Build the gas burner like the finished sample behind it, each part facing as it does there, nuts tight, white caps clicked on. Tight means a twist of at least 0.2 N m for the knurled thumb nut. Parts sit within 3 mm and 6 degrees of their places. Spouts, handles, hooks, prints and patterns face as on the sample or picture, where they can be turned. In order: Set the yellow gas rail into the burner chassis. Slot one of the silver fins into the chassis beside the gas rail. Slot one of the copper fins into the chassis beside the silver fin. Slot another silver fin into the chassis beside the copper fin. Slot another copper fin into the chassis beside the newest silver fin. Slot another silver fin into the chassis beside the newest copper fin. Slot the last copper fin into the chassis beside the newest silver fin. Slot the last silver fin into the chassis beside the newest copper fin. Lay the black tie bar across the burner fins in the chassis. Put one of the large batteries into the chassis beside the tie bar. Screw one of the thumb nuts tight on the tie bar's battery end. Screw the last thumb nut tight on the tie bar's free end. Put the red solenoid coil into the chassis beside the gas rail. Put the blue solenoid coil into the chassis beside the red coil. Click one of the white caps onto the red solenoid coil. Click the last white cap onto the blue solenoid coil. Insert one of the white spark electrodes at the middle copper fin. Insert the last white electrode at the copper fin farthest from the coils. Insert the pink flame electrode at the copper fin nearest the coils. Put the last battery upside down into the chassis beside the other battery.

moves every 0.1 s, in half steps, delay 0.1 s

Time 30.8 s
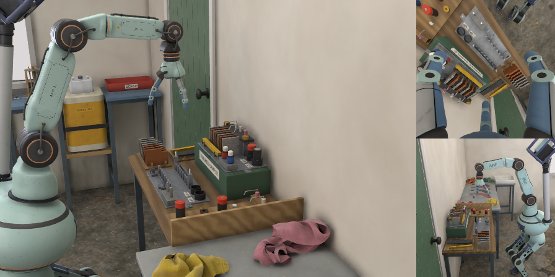C519 R467610676500600500439500579142t500418647i571541647m429541647e389546637

hold
B503501495
B511503481
B522506464
B531509450
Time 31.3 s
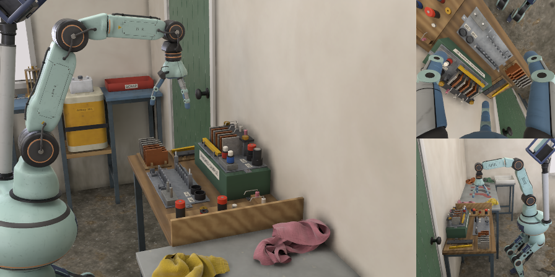C519 R470610674501600501442500581142t500418647i571541647m429541647e391546638

B537510441
B540510436
B537509440
B532508448
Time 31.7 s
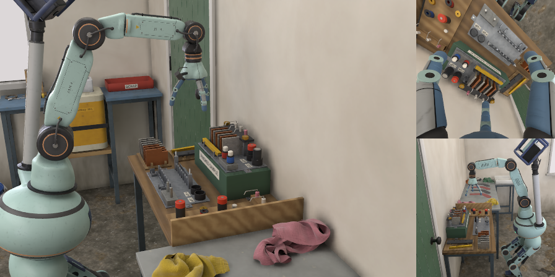C519 R489611669500600500457500591142t500418647i571541647m429541647e403546645

B524506461
B513504477
hold
hold
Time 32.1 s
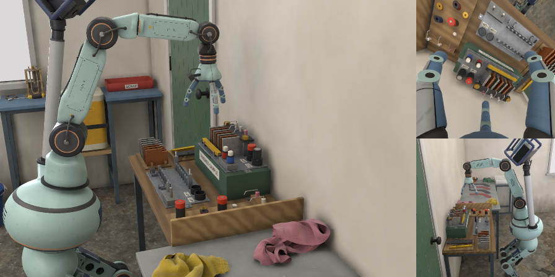C519 R499611663500600500467500594142t500418647i571541647m429541647e413546650

hold
hold
hold
hold
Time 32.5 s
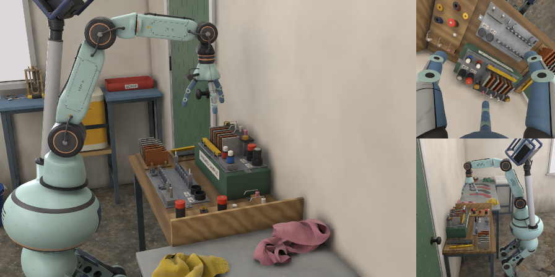C519 R498610663500600500467500594142t500418647i571541647m429541647e412546649

hold
R496510519t500511500i491495500m509495500
R493522543t500512500i490494500m510494500
R487536569500498500500t500510499i491495499m509495499
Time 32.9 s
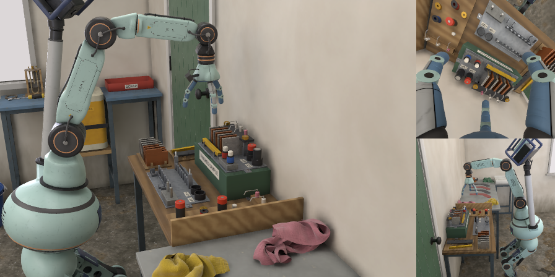C519 R498612666500600500467500594135t500425647i565538647m435538647e412546650

R481546588t500507499i491495499m509495499
R481554603500496500500t500506500i490494500m510495500
R479560614t500506500i489494500m511494500
R479560616502498500500t500506500i489494500m511494500
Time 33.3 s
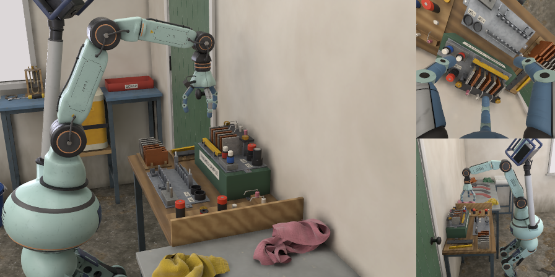C519 R494623686500600500465500594109t500435647i553531647m447531647e413547654

R479560614502496500500t500507500i490494500m510494500
R479560614t500508500i490494500m510494500
R477560616502498500500t500508500i490494500m510494500
R477562616502496500500t500509500i490494500m510494500
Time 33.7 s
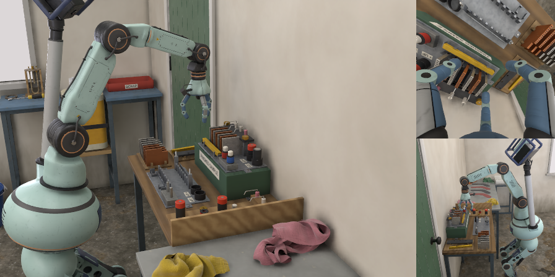C519 R489636712500600500463500593084t500444646i541524647m459524647e418551663

R479562614t500509500i490494500m510494500
R480562611502498502500t500511500i490494500m510494500
R480564611502498502500t500512500i489494500m510494500
R480568611500496500500t500512500i495498500m504497500
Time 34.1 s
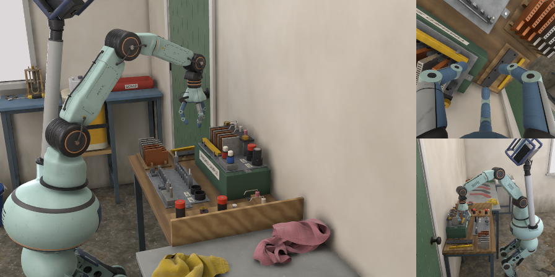C519 R484650737500600500461500592057t500457647i529516647m471517647e424560677

R480570611t500512500i495497500m505497500
R481572607502498500500t500512500
R482574601t500505498i491495497m509495497
R485574586502498500500t500504500i499499500m502499500
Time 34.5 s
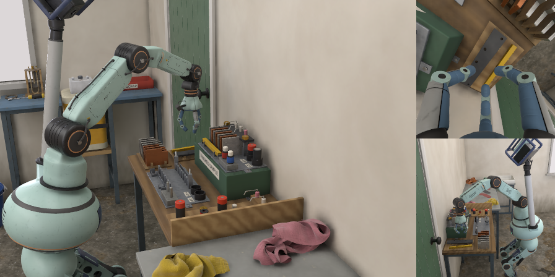C519 R479665761500600499459501591038t500472647i523513647m477513647e429574694

R489572568t500506498i493496497m507496497
R493560543502498500500t500513496i486492493m514492493
R497546523t500500501i499500500m501500500
R500530508i508504503m493504503
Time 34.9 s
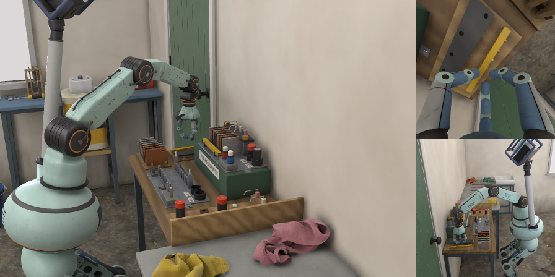C519 R477680774500600499458500591015t500481643i512507642m488507642e430589706

R500514502
R502506500
hold
hold
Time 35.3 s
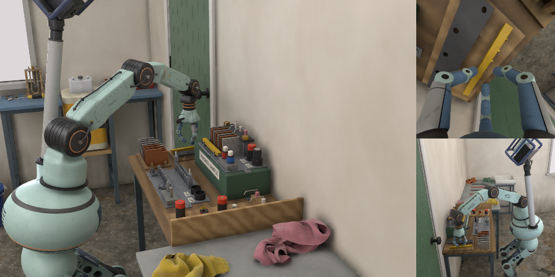C519 R477683775500600500458500591033t500475647i522512646m479512646e431592707

hold
R502510498
R502522498
R502528498502500500500
R502526500
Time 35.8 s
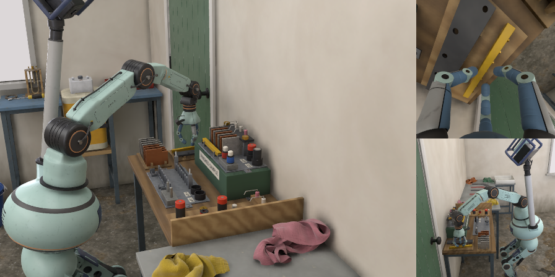C519 R477685774500600500458500591034t500475647i522512646m479512646e431593707

R502518500
R500512500
hold
R500502500
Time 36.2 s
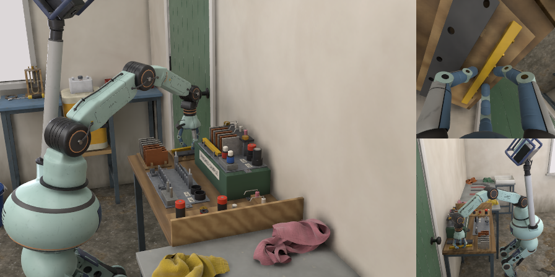C519 R477690774500600501458499591034t500475647i522512646m479512646e432594707

hold
hold
Rt500505500i496498501m503498501
Ri492496501
Rt500505500i496498500m504498500
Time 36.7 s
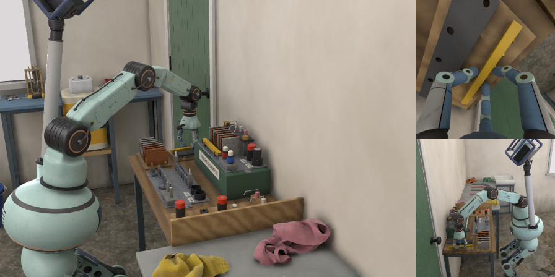C519 R477690774500600501458499591030t500477647i520512647m480512647e432594707

Rt500500499i495497500m505497500
Rt500502499i497499499m502498499
Rt500505498i493496497m505496497
Rt500506498
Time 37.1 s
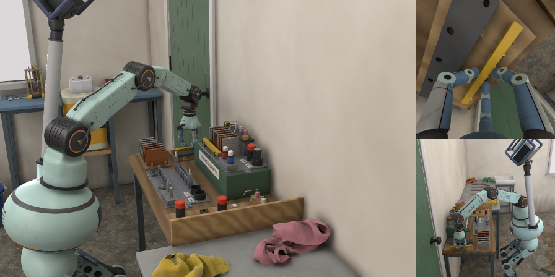C519 R477690774500600501458499591022t500479646i515509647m484509646e432594707

Rt500506498i495496497m504497498
Rt500506498m504497498
Ri496496498
Rt500507497
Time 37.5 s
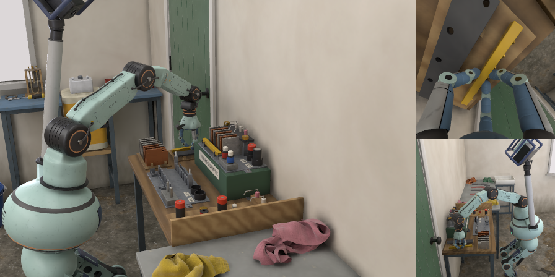C519 R477690774500600501458499591017t500480646i512509645m487509645e432594707

R500496500i496495497m503496498
R500480500
R498456498500502500500t500507497
R496428493500506500500i497494498m503495498
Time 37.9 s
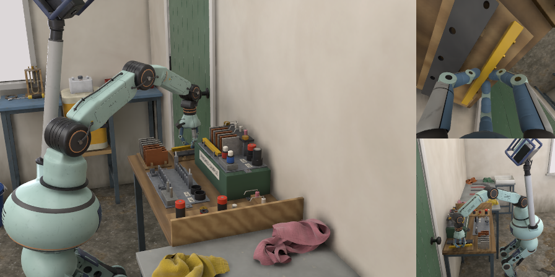C519 R477687774500600501458499591016t500480646i511508645m487509645e432593707

R494410483500510500500t500508497
R490410467500516500500t500509496i496493497m504494497
R487416454500524500500
R481430437500534498500t500509497i493494496m506496497
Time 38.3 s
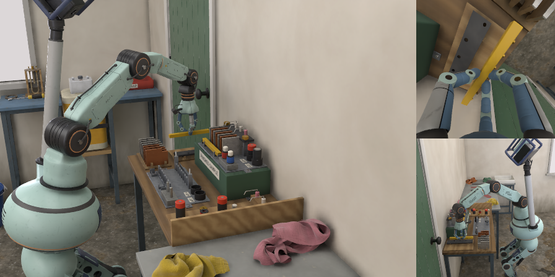C519 R476668769500600501467499594016t500480646i511508645m488508644e429582701

R476442421500542498500
R470458404500550500500
R465472393500558500500
R463488383502562498500
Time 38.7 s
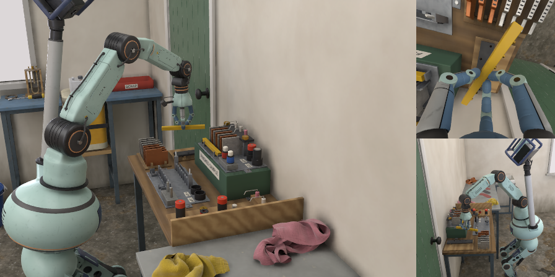C519 R470657750502600502501498600013t500481647i509508644m490508644e422564687

R462500377502564498500
R461508376502564500500
R459516376502566500500
R460524378502566500500
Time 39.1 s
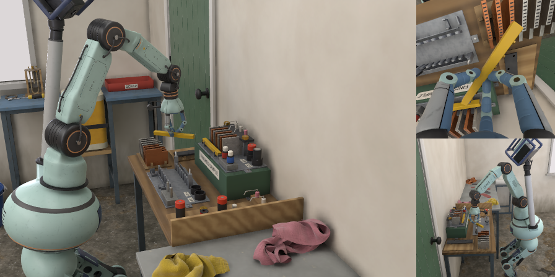C519 R461658723505600503548495588013t500481647i509508644m490508644e412550668

R463528381502564500500
R463536383502562500500
R465546391502558500500
R471554410502548500500
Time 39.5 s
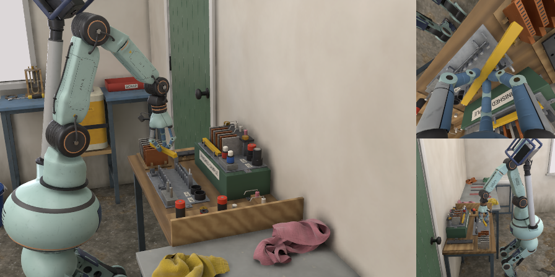C519 R453665697507600503583492555013t500481647i509508644m490508644e403543655

R478560431502536500500
R487556460502522500500
R494546483500510500500
R496530493
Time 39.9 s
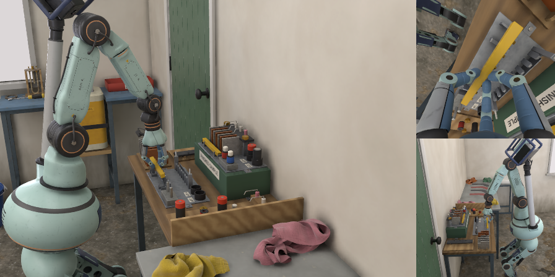C519 R449678684508600504594491533013t500481647i509508644m490508644e403543653

R500514498
R500506500
hold
hold
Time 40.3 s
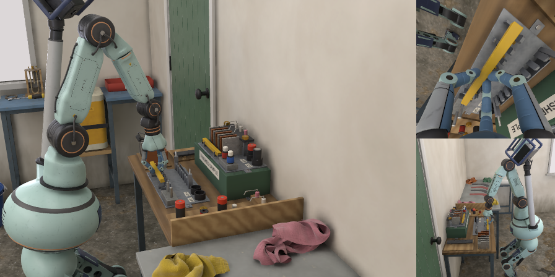C519 R449681684508600503594491533013t500481647i509508644m490508644e407545656

hold
R500502500t500509496i497493497m502495498
R500508500
R500510500
R500510500
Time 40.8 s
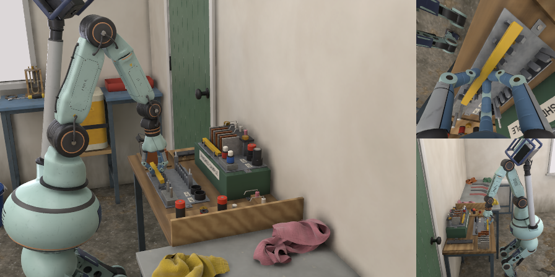C519 R449682684508600503594491533013t500481647i509508644m490508644e408545656

R500510500
R500510500
R500510500
R500510500
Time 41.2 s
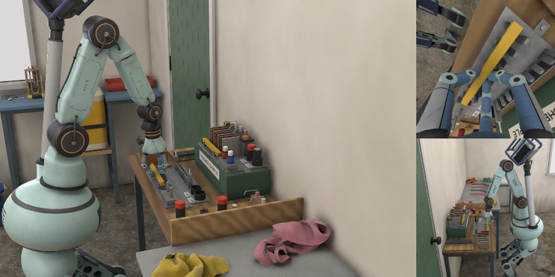C519 R449685684508600503594491533013t500481647i509508644m490508644e410546657

R500510500
R500510500
R500510500
R500510500
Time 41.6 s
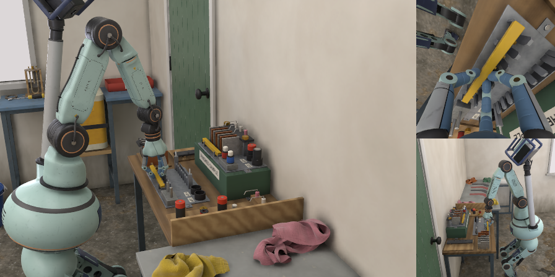C519 R449687684508600503594491533013t500481647i508508644m490508644e412547659

R500498500
hold
hold
hold
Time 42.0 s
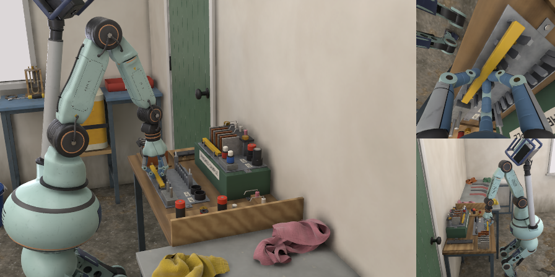C519 R449687684508600503594491533013t500481646i508508644m490508643e412547659

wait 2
R500498498
R500494498
R500490498
hold
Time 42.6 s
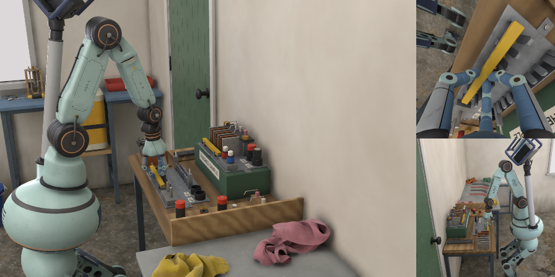C519 R449686684508600503594491533013t500481646i508508644m490508643e412547658

R502502500
R502508500
R500510500
R498510500i498492498
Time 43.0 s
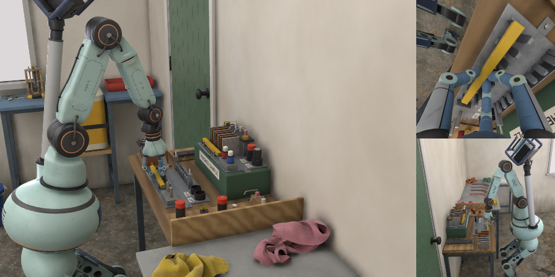C519 R449687683508600503594491533013t500481646i508508644m490508643e412547658

R500510500
R500508500
hold
R500500500
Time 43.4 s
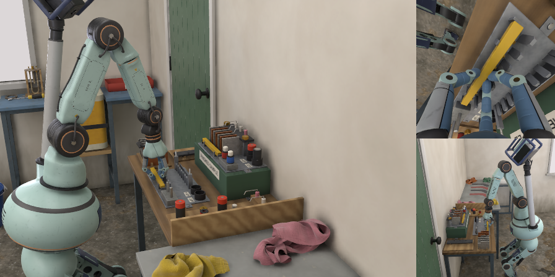C519 R449688684508600503594491533013t500481646i509508644m491508643e413548659

hold
hold
Rm501495499
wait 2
R498500498t500505497i499495498m501497499
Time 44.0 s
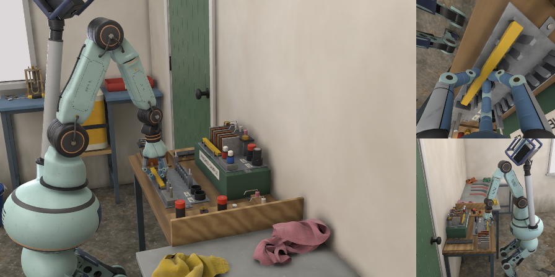C519 R449688684508600503594491533013t500481646i509508644m490508643e413548659

Rt500501500i500499500m500499500
R496498499t500498500i502501500m498501500
R493494497t500496500i503502500m496502500
R493488497t500496500i504501500m496501500
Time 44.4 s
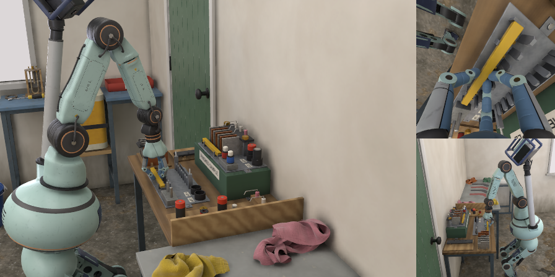C519 R449688683508600503594491533015t500480647i509509645m490509644e413548659

R493482497t500498500
R494476499m498499500
R498476500
R500484500i504500500m498500501
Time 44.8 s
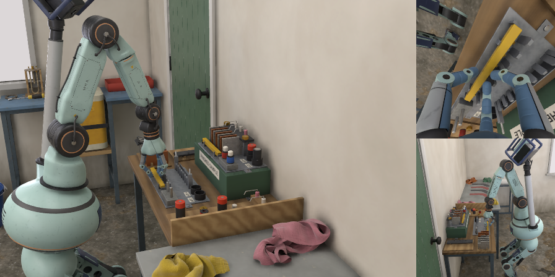C519 R448684683508600503594491533022t500476647i513511645m486511644e409546657

Ri505501501m496501502
Ri506501501m495501502
Ri504501501
R500498500t500494500i508504501m492504501
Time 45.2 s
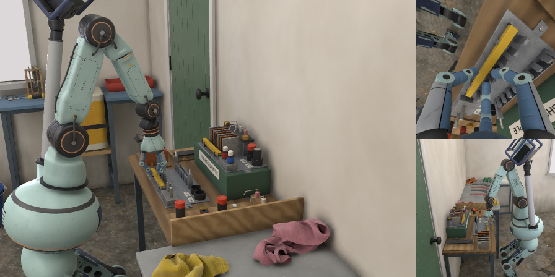C519 R448682683508600503594491533027t500476647i517511645m483511645e407545656

R499484506t500483500i517509501m483509501
R497468515498504500500t500472500i526514501m474515501
R492456539496510499500t500466500i531517500m469518500
R488452564492516500500
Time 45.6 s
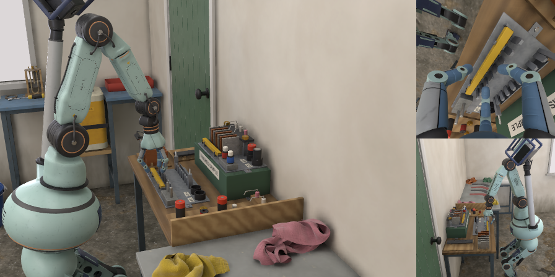C519 R448679685508600502595492532062t500460647i534519647m467519647e404544654

R483454588490524500500
R480460601487528499500
R478466612487530497500
R479474614487532497500
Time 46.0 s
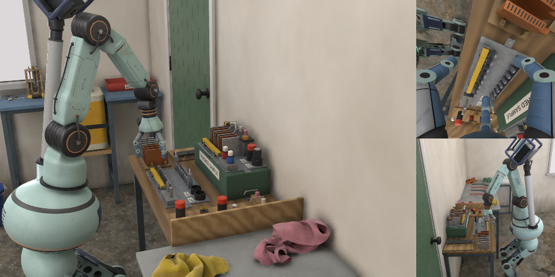C519 R444668702509599493598493516112t500436647i555531647m445532647e403544658

R478480612487532497500
R478486608487530497500
R482496590489524496500
R486506575493520495500
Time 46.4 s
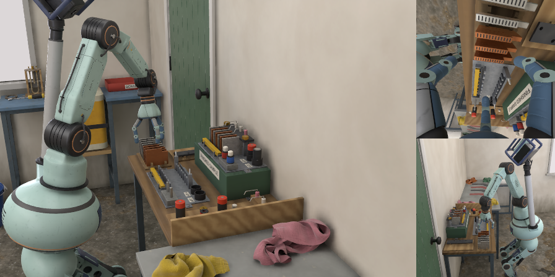C519 R439663726508598480599490494113t500435647i556532647m444532647e407550675

R490518554495514497500
R495526530498508498500
R496522511
R498514502
